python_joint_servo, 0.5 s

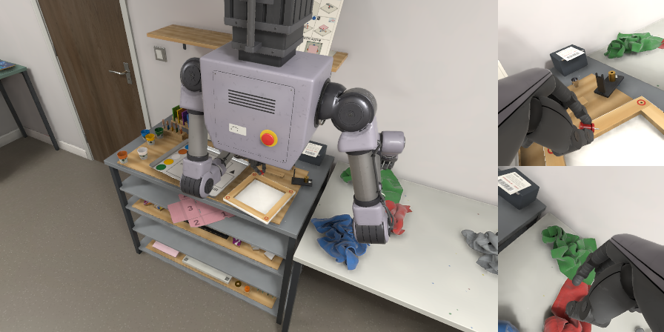R joints -14 22 131 16 -84 15, 380 -329 253, -8 0 -100, 100 0 -8, 11, tips 15 28 125, 22 65 126, 5 43 74, -11 40 66, -27 38 59. L joints -22 -3 115 33 -60 -20, 340 140 117, -2 -40 -92, -95 28 -10, 0, tips 15 -36 124, 21 -56 126, 5 -44 66, -12 -42 59, -28 -39 53. Torso joints 737. Base. Camera -703 -290 1019, 71 34 -61, 44 -90 2
right.servo_j([-0.236, 0.387, 2.295, 0.271, -1.461, 0.253])
right.gripper.move(0.011)
right.move_thumb(0.015, 0.028, 0.125)
right.move_index(0.022, 0.065, 0.126)
right.move_middle(0.005, 0.043, 0.074)
right.move_ring(-0.011, 0.040, 0.066)
right.move_little(-0.027, 0.038, 0.059)
left.servo_j([-0.385, -0.054, 2.010, 0.573, -1.039, -0.349])
left.gripper.move(0.000)
left.move_thumb(0.015, -0.036, 0.124)
left.move_index(0.021, -0.056, 0.126)
left.move_middle(0.005, -0.044, 0.066)
left.move_ring(-0.012, -0.042, 0.059)
left.move_little(-0.028, -0.039, 0.053)
torso.move(0.737)
base.move(0.000, 0.000, 0.000)

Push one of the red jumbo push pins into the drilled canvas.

right.move_middle(0.005, 0.044, 0.073)
right.move_ring(-0.011, 0.040, 0.065)
left.servo_j([-0.347, -0.044, 1.971, 0.570, -0.916, -0.691])
left.move_thumb(0.017, -0.043, 0.122)
left.move_index(0.021, -0.049, 0.124)
left.move_middle(0.005, -0.044, 0.067)
